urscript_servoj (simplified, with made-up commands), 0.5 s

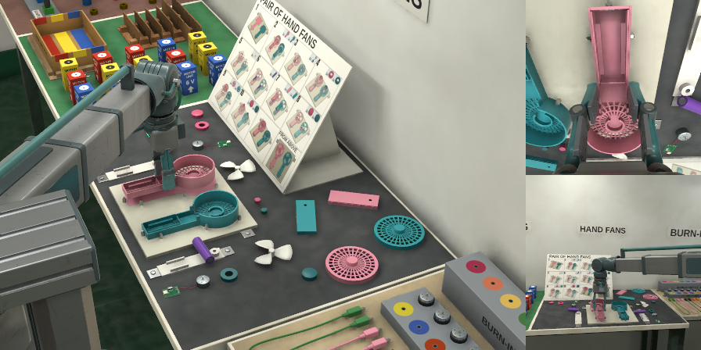R joints 40 82 131 119 0 -82 -131, 586 -455 43, 0 0 -100, 100 1 0, 35. Torso joints 659. Camera -844 -40 1084, 75 -33 -58, -41 -91 -1
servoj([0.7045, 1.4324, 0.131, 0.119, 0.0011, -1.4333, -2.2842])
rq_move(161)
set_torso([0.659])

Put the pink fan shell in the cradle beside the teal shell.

servoj([0.7043, 1.4123, 0.132, 0.120, 0.0011, -1.4129, -2.2843])
rq_move(169)
